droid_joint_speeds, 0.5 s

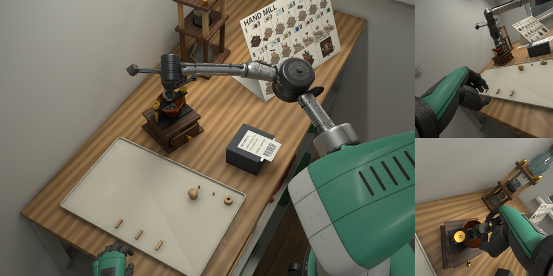R joints 128 51 -106 74 66 -100 92, 615 -430 1034, 4 -1 -100, 25 -97 2, 8, tips 13 32 104, 18 66 106, 6 45 63, -10 42 56, -22 42 51. L joints 67 48 -43 94 115 -57 -35, 560 87 970, 1 -55 -83, -40 76 -51, 16, tips 15 -32 124, 21 -62 125, 4 -62 125, -13 -63 122, -28 -65 109. Torso joints 173. Base. Camera 256 473 2004, 16 -61 -78, -97 -25 -1

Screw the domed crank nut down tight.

[0.05, 0.00, 0.04, 0.01, -0.03, -0.06, 0.00, 1.00, 0.000, 0.000, 0.000, 0.000, 0.000, 0.000, 0.000, 0.000, 0.000, 0.000, 0.000, 0.000, 0.000, 0.000, 0.000, -0.01, 0.02, 0.01, 0.02, 0.01, 0.00, 0.00, 0.84, 0.000, 0.000, 0.000, 0.000, 0.000, 0.000, 0.000, 0.000, 0.000, 0.000, 0.000, 0.000, 0.000, 0.000, 0.000, 0.000, 0.000, 0.000, 0.000]
